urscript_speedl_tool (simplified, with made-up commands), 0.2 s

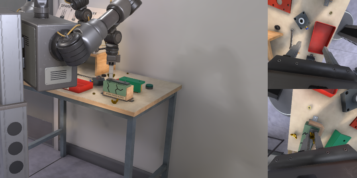R -87 536 1818, 1 100 -1, -1 1 100, 17. L -258 451 1963, 0 100 0, -51 0 -86, 75. Base. Camera 649, 2 32 95, 100 -7 0

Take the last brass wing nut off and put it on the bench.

right: speedl(in_tool([0.002, -0.008, -0.079, -0.03, -0.01, 0.21]), a=5)
right: rq_move(254)
left: speedl(in_tool([0.000, 0.000, 0.000, 0.00, 0.00, 0.00]), a=5)
left: rq_move(81)
set_base([0.000, 0.000, 0.00])
